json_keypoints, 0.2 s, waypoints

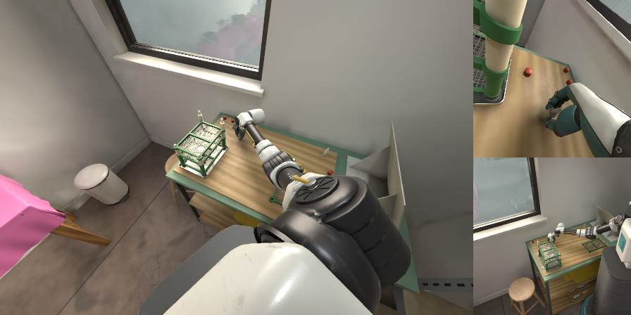R 558 -508 45, -1 0 -100, 99 -15 -1, 12, tips 16 32 124, 24 60 125, 6 59 125, -10 41 57, -22 41 52. Base. Head -40 52. Camera 54 -54 705, 47 -40 -79, -64 -77 0
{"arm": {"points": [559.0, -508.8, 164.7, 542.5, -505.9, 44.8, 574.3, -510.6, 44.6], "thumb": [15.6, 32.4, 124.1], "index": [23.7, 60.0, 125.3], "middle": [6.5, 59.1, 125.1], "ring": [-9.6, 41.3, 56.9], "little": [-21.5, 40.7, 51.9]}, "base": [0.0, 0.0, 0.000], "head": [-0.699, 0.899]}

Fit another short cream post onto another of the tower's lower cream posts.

{"arm": {"points": [560.0, -498.0, 185.5, 549.3, -496.3, 65.5, 569.2, -498.4, 65.4], "thumb": [16.7, 46.4, 119.1], "index": [22.5, 53.2, 123.2], "middle": [6.1, 52.3, 122.3], "ring": [-10.6, 42.2, 56.2], "little": [-21.4, 41.3, 51.6]}, "base": [-0.1, 0.0, 0.000]}
